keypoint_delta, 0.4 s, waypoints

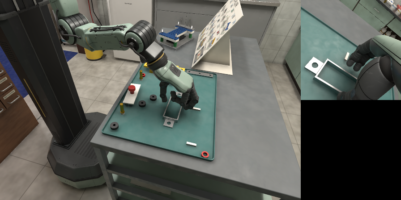R 97 447 482, 0 100 2, 95 1 -32, 62, tips 20 15 149, 31 97 150, 8 97 150, -13 49 80. Camera 1370, 1 68 74, 100 -1 0

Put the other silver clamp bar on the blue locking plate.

R500500500485500505516500495t500473499i490525500m500457446r500500499
